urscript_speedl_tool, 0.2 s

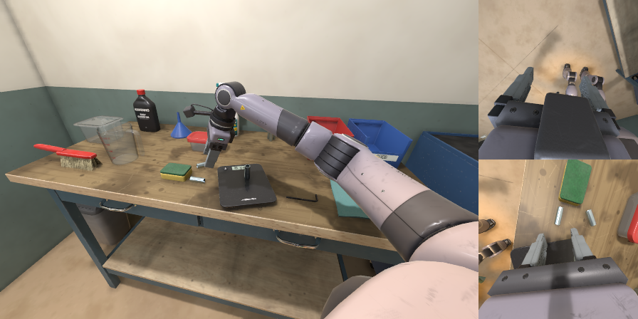R -94 281 508, -35 92 15, -18 -23 96, 48. L -539 229 73, 0 100 0, 85 0 53, 94. Camera 1290, 0 49 87, 100 0 0

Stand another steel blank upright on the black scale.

speedl(in_tool([0.086, 0.041, 0.102, 0.01, 0.86, 1.12]), a=5) # right
rq_move(124) # right
speedl(in_tool([0.000, 0.000, 0.000, 0.00, 0.00, 0.00]), a=5) # left
rq_move(0) # left
